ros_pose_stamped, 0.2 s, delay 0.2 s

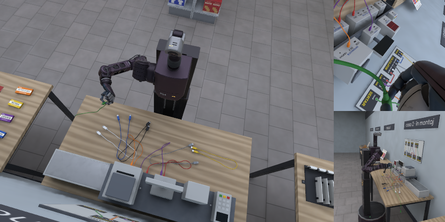R 232 -352 1174, 97 -20 -13, 20 98 0, 2, tips 15 28 91, 16 47 92, 6 38 53, -8 36 47, -18 35 42. Base. Camera 682 57 2210, -43 -4 -90, -22 97 6
pose: {position: {x: 0.2319, y: -0.3516, z: 1.1739}, orientation: {x: 0.077, y: 0.748, z: -0.067, w: 0.655}}
gripper: {position: 0.0023}
thumb: {thumb_x: 0.0151, thumb_y: 0.0276, thumb_z: 0.0910}
index: {index_x: 0.0156, index_y: 0.0473, index_z: 0.0922}
middle: {middle_x: 0.0057, middle_y: 0.0377, middle_z: 0.0531}
ring: {ring_x: -0.0081, ring_y: 0.0361, ring_z: 0.0465}
little: {little_x: -0.0184, little_y: 0.0353, little_z: 0.0424}
base: {forward: 0.0000, left: 0.0000, turn_left: 0.000}

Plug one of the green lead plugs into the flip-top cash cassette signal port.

pose: {position: {x: 0.2337, y: -0.3480, z: 1.1707}, orientation: {x: 0.070, y: 0.751, z: -0.062, w: 0.653}}
gripper: {position: 0.0000}
thumb: {thumb_x: 0.0183, thumb_y: 0.0508, thumb_z: 0.0748}
index: {index_x: 0.0213, index_y: 0.0247, index_z: 0.0709}
middle: {middle_x: 0.0058, middle_y: 0.0377, middle_z: 0.0530}
ring: {ring_x: -0.0082, ring_y: 0.0362, ring_z: 0.0463}
little: {little_x: -0.0182, little_y: 0.0353, little_z: 0.0424}
base: {forward: 0.0001, left: 0.0001, turn_left: 0.000}
